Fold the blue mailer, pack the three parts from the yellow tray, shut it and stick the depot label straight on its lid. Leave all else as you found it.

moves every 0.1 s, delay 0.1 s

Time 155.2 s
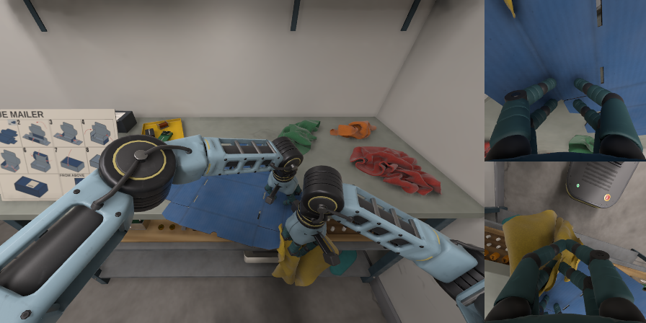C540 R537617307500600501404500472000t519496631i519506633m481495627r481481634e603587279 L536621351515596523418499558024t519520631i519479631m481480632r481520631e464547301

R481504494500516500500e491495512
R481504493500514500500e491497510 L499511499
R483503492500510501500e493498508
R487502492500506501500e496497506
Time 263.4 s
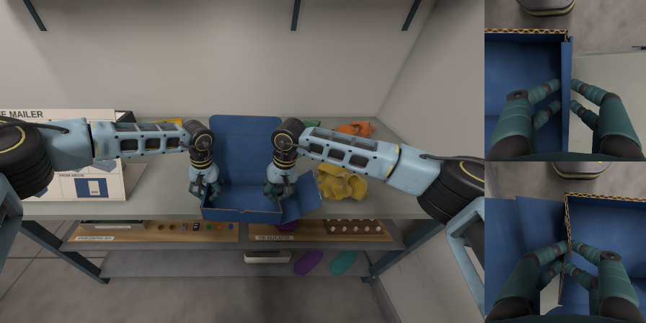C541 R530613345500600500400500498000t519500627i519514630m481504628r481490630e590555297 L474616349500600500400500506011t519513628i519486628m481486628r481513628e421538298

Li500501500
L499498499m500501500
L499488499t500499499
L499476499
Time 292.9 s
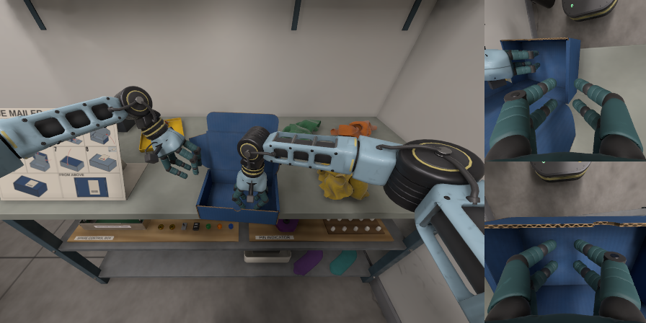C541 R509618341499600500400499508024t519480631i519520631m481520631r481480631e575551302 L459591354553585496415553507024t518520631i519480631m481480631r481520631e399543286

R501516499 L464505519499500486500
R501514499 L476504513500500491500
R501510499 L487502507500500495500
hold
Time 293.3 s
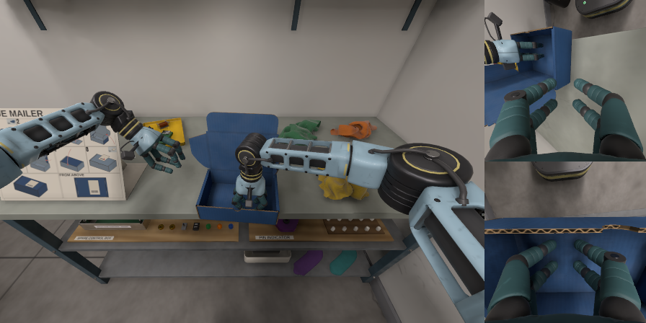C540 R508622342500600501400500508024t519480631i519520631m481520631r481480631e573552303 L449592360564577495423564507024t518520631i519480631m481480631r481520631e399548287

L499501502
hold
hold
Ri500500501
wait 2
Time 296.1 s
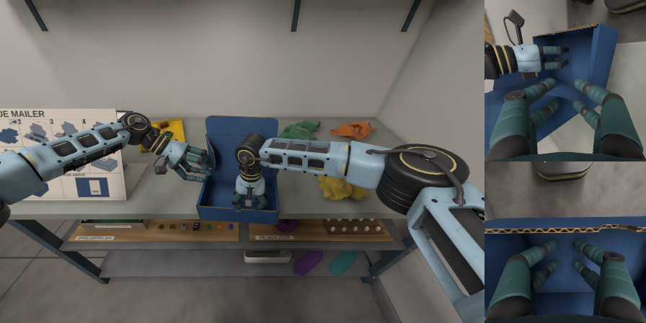C540 R508622342500600500400500508024t518480631i519520631m481520631r481480631e573553304 L476597355576564494436577505024t518520631i519480631m481481631r481520631e403553291

Ri500501500 L518500519
L512501519m500495501
L507500514
L499500496m500497500
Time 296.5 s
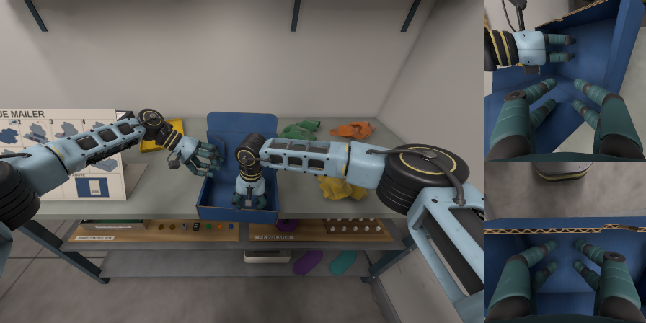C540 R508622342500600500400500508024t518480631i519520631m481520631r481480631e573553304 L481597361576564494436577505024t518520631i519480631m481477632r481520631e410554295

L490500476m500498500
L476500463m500499500
Rr500498501 L463500461m500501500
L449500467500501501500m500502499
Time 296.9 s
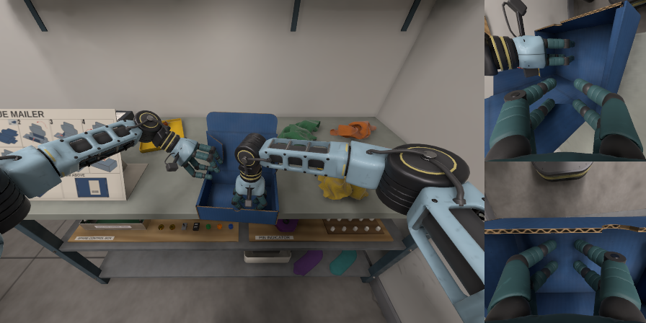C540 R508622342500600500400500508024t519480631i519520631m481520631r481480631e573553304 L477597354576564495436577505024t518520631i519480631m481476632r481520631e399553288

L443500476500501503500m500503499
Ri500500501 L455500486m500503499
Rm500500501
Lm500502500
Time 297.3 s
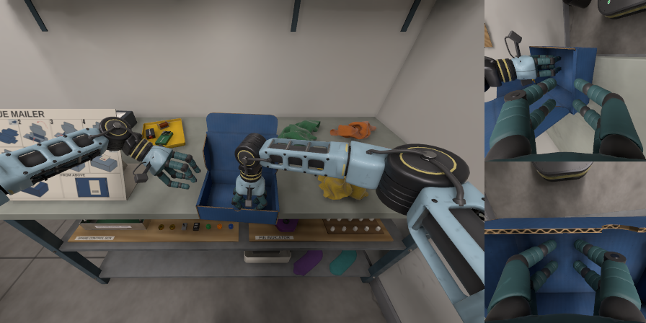C540 R508622342500600500400500508024t519480631i519520631m481520631r481480631e573553304 L461597347575566495434575506024t518520631i519480631m481478631r481520631e391553279

Rr500498501
hold
hold
hold
R502503499 L511498496501500513500
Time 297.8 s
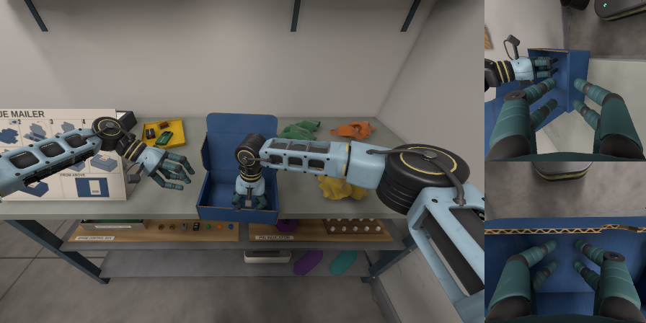C540 R508622342500600500400500508024t519480631i519520631m481520631r481480631e573553304 L460597346575566494434575506024t518520631i519480631m481480631r481520631e390553279

R502493499 L522497492502500525500
R502472497 L529497490503500534500e520465517
R502448495m500500499 L529499490503500538500
R506432492i500500499m500500499r500501499 L524502490504499539500
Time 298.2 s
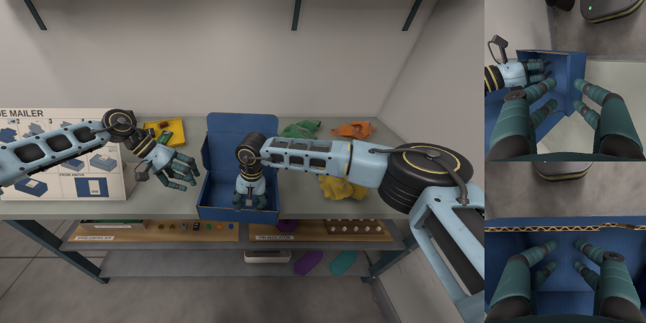C541 R509617341500600500400500508024t518481631i519520632m481520632r481479632e575549302 L466597343555583495417555507024t518520631i519480631m481480631r481520631e396543282

R514429490t500499499 L518506491504499538500
R530437489500499504500 L513508495504499533500
R546447487500498509500t500499500 L509509497503500527500
R560460486500497515500 L506508499502500520500
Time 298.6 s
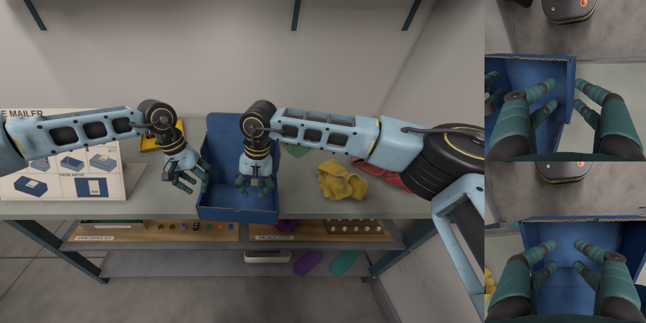C541 R514595338497600501400497508024t518480631i519520631m481520631r481480631e585540298 L471599342517599499402517508024t518520631i519480631m481480631r481520631e408534290

R569470486500496519500 L504508498501500514500
R574480485500495521500 L502514498501500508500
R573488485500495521500 L501522498
R563499486500496518500 L500528499
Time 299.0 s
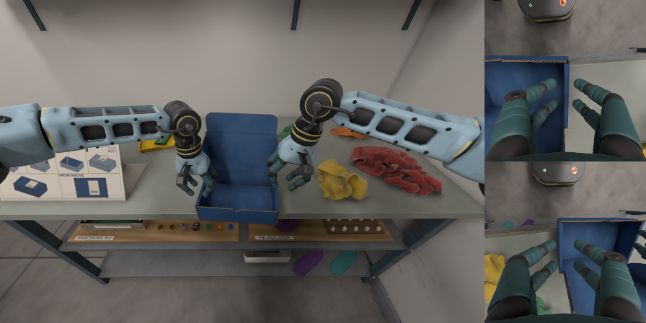C541 R535585334476597501403476503025t518480631i519520631m481520631r481480631e610544283 L471603341501600500400501508024t518520631i519480631m481480631r481520631e413533293

R549509489500496515500 L499527499
R534514492499497511500 L498519499
R522515494499498508500 L499510499
R512510496
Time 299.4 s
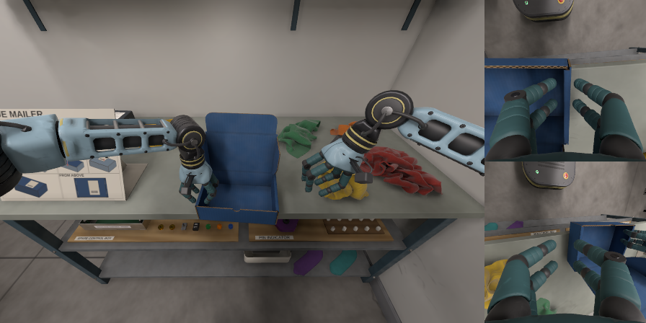C541 R551588331460591500409460499025t518480631i519520631m481520631r481480631e620550271 L471611342500600500400500508024t518520631i519480631m481480631r481520631e413536294

hold
hold
hold
hold
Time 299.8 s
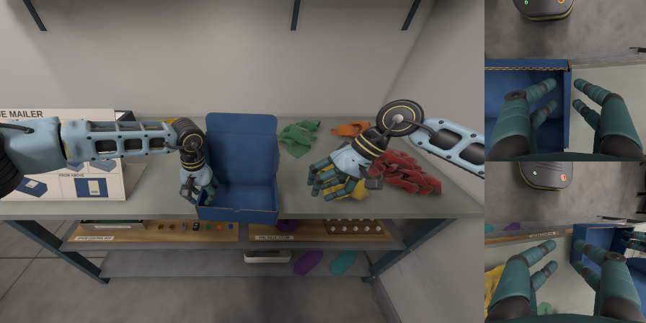C541 R553589330457590499410457499025t518480631i519520631m481520631r481480631e621550269 L471611341500600500400500508024t518520631i519480631m481480631r481520631e413536294

hold
hold
R500499498 L498499498
hold
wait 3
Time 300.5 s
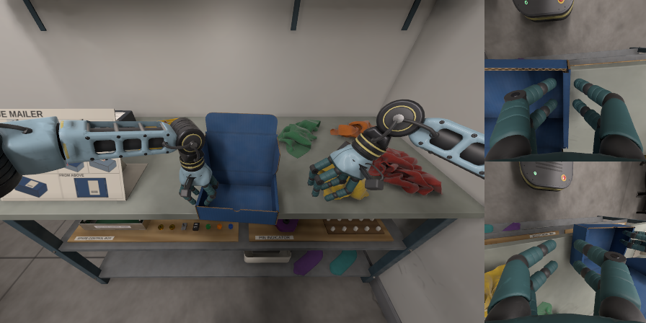C541 R553589330457590499410457499025t518480631i519520631m481520631r481480631e621550269 L471611341500600500400500508024t518520631i519480631m481480631r481520631e413536294

Lt500495500i500504500m500505500r500495500
hold
Li500504500m500505500
Lt500495500i500504500m500505500r500495500
Li500504500m500505500r500495500
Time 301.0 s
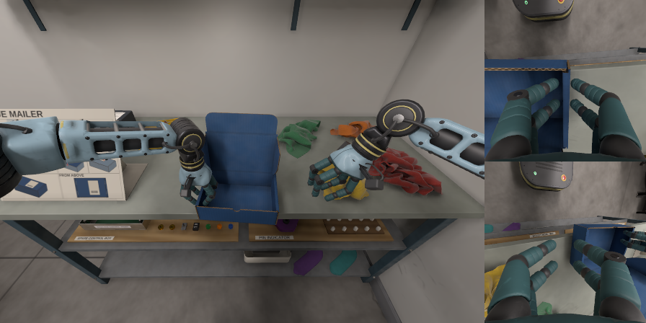C541 R553589330457590499410457499025t518480631i519520631m481520631r481480631e621550269 L471611341500600500400500508015t518515631i519484631m481485631r481515631e413536294

Lt500495500i500504500m500505500
Lt500495500i500504500m500505500r500495500
Lt501500500i500504500m500501500r500499500
Lt500499500i500500501m500502499
Lt500490495i500513494m500516492r500486493
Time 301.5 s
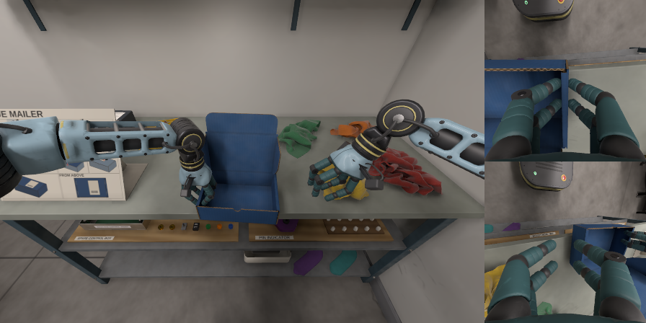C541 R553589330457590499410457499025t518480631i519520631m481520631r481480631e621550269 L471611341500600500400500508008t519512631i519487631m481488632r481512632e413536294

Lt500481490i500526485m500528484r500472484
Lt500476486i500534477m500536476r500465476
L499500499
L499501499r500467477
L500501497500499500500
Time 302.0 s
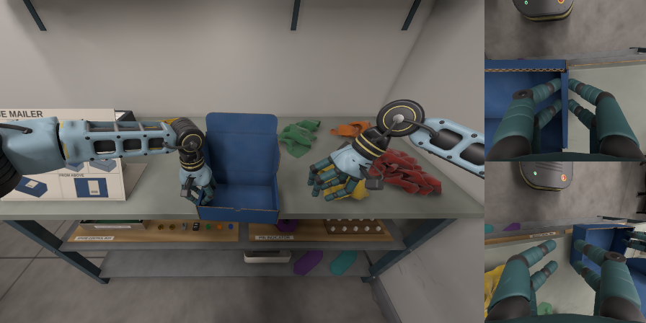C541 R553589330457590499410457499025t518480631i519520631m481520631r481480631e621550269 L471611341500600500400500508003t518509630i519490630m481490631r481509630e413536294

L500501493500496500500
L501501490500494500500
L501501489500493500500
L501501491
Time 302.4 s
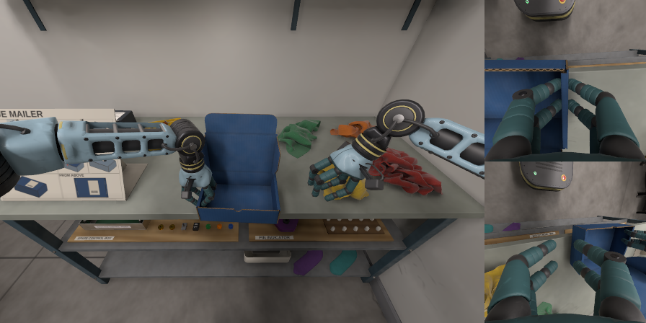C541 R553589330457590499410457499025t518480631i519520631m481520631r481480631e621550269 L471611339501600501400500504003t518509630i519490630m481490631r481509630e412536293

hold
hold
hold
hold
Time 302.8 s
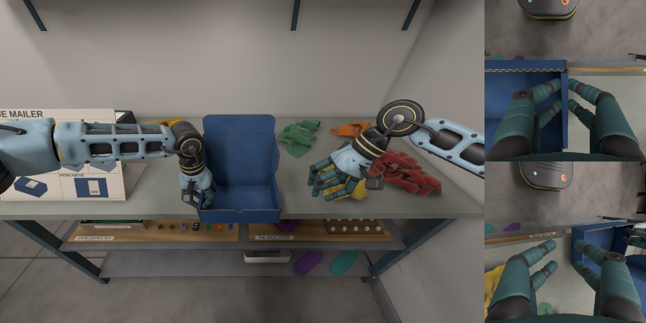C541 R553589330457590499410457499025t518480631i519520631m481520631r481480631e621550269 L471611338501600501400501500003t518509630i519490630m481490631r481509630e412535293

B503499500
B511496501
B523492502
B534488502
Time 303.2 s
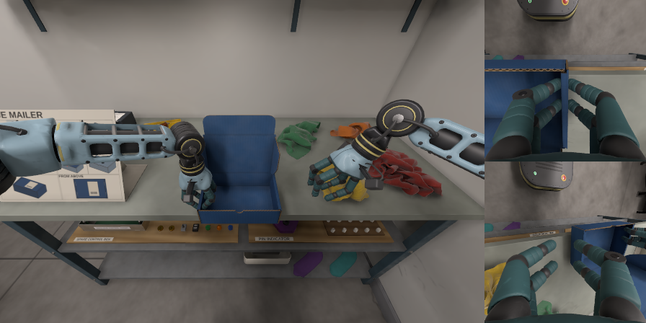C540 R553589331458591500409458499025t518480631i519520631m481520631r481480631e622551271 L471612339501600501400501501003t518509630i519490630m481490631r481509630e413536295

L501501503 B543485503
B549482503
B551481504
B550482503
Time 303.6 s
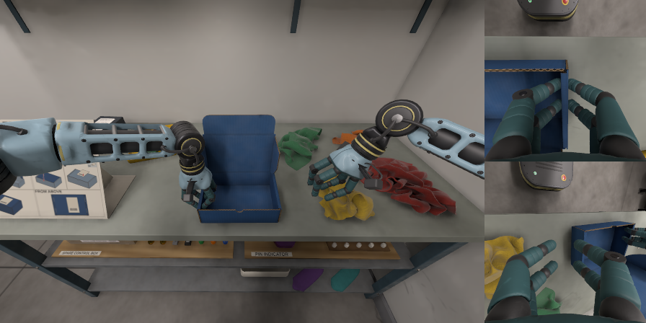C541 R553590331457590499410457499025t518480631i519520631m481520631r481480631e621551269 L471611338500600501400500501003t518509630i519490630m481490631r481509630e412536293

B546484503
B539486503
B529490502
B518494501
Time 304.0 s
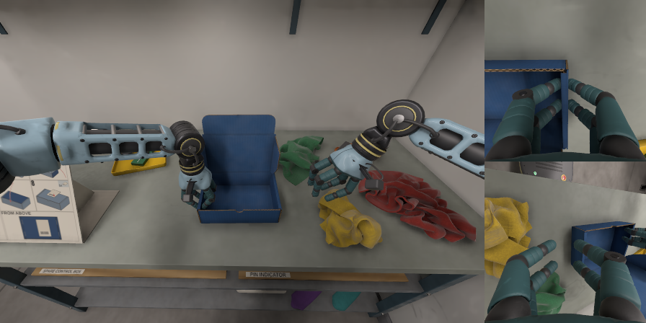C541 R553590330457590499410457499025t518480631i519520631m481520631r481480631e621550268 L471611337500600500400500501003t518509630i519490630m481490631r481509630e411535292

L498500497500499500500
hold
hold
hold
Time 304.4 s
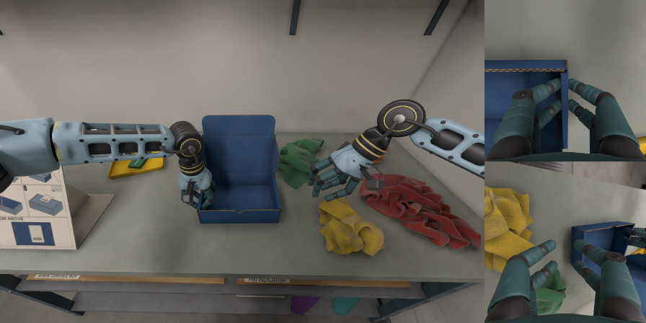C541 R553589330457590499410457499025t518480631i519520631m481520631r481480631e621550269 L471611338500600501400500500003t518509630i519490630m481490631r481509630e412535293

hold
hold
hold
hold
